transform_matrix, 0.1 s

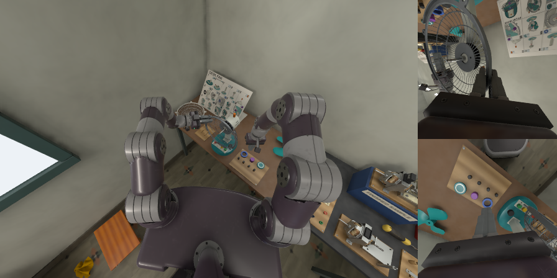R 445 -184 192, 1 0 -100, -14 99 0, 0. L 578 70 256, 39 -90 -21, 90 32 31, 13. Base. Camera 14 9 901, 54 7 -84, 12 -99 0
right matrix: -0.990 -0.144 0.012 0.445 -0.144 0.990 0.003 -0.184 -0.013 0.001 -1.000 0.192; gripper: 0.000
left matrix: 0.208 0.897 0.391 0.578 0.311 0.318 -0.896 0.070 -0.927 0.308 -0.213 0.256; gripper: 0.013
base: 0.000 0.000 0.000

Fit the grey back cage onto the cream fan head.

right matrix: -0.990 -0.144 0.013 0.444 -0.144 0.990 0.003 -0.184 -0.013 0.001 -1.000 0.192
left matrix: 0.206 0.897 0.392 0.581 0.308 0.320 -0.896 0.068 -0.929 0.306 -0.210 0.257; gripper: 0.000
